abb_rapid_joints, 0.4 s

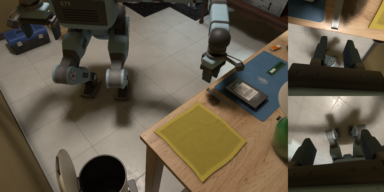R joints 114 8 -91 76 -67 98 -111, 589 36 1012, 0 0 -100, 0 -100 0, 94. L joints 122 78 -121 86 94 -89 53, 553 673 831, 4 5 -100, 72 -69 0, 36. Torso joints 31. Camera 1225 455 1445, -66 -6 -75, -9 100 1
T_ROB_R: MoveAbsJ [114.2,8.4,-90.6,76.0,-67.3,98.5,-110.7], vmax, fine, tool0;
T_ROB_R: g_MoveTo 94.0;
T_ROB_L: MoveAbsJ [121.8,77.6,-120.7,86.0,93.6,-88.9,53.1], vmax, fine, tool0;
T_ROB_L: g_MoveTo 36.0;
Set_torso [31.4];

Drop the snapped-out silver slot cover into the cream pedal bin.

T_ROB_R: MoveAbsJ [114.2,8.4,-90.6,76.1,-67.3,98.5,-110.7], vmax, fine, tool0;
T_ROB_L: MoveAbsJ [116.0,76.6,-121.1,82.3,96.3,-84.9,50.7], vmax, fine, tool0;
